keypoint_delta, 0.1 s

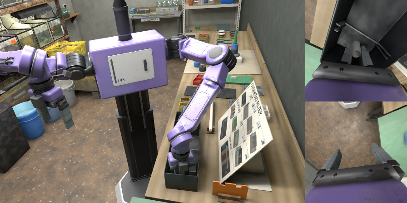R -358 412 587, 0 100 0, 91 0 -42, 94. L 45 745 599, 0 100 -1, 99 0 14, 26. Base. Camera 791, -5 53 85, 100 10 0

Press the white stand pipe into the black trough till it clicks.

R500501496501499501501500501 L499496499490500501510500504 B500500500
